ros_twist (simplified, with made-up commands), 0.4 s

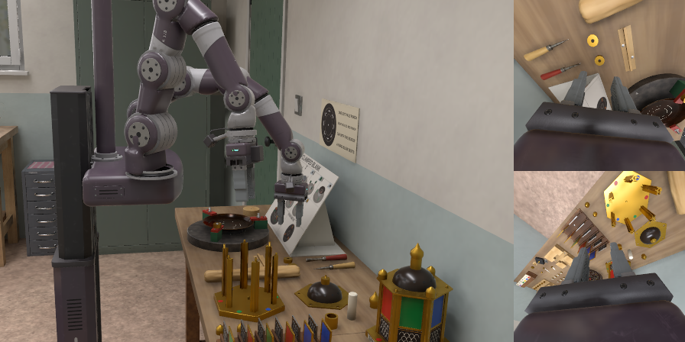R 271 -360 1140, 5 -16 -99, 51 85 -11, 40. L 486 -10 956, 0 0 -100, -87 50 0, 46. Base. Camera 25 -1561 1470, 22 95 -22, 98 -21 3

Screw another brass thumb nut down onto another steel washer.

right_twist: {linear: {x: 0.000, y: 0.000, z: 0.000}, angular: {x: 0.00, y: 0.00, z: 0.00}}
right_gripper: {position: 0.040}
left_twist: {linear: {x: 0.002, y: 0.003, z: -0.057}, angular: {x: 0.00, y: 0.00, z: 0.00}}
left_gripper: {position: 0.046}
cmd_vel: {linear: {x: 0.000, y: 0.000}, angular: {z: 0.000}}
